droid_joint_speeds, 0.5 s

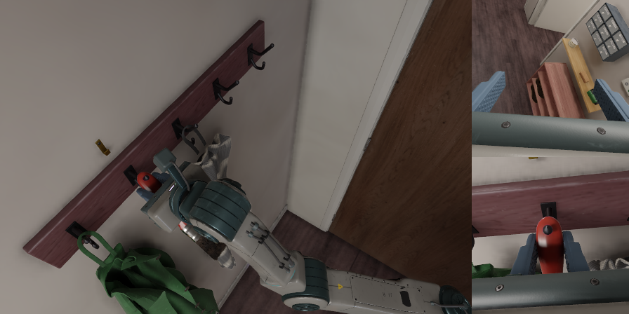R joints 116 9 44 -30 -101 8, 708 -462 1688, 65 -56 -51, -65 -76 -1, 30. L joints 52 127 110 -67 75 55, 326 525 1573, 85 19 -50, 43 -80 43, 110. Torso joints 775. Camera 535 -158 2215, 2 -55 -84, -99 9 -8

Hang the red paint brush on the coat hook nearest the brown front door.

[0.15, -0.04, -0.12, -0.05, -0.04, 0.00, 0.82, 0.00, 0.00, 0.00, 0.00, 0.00, 0.00, 0.00, 0.000]
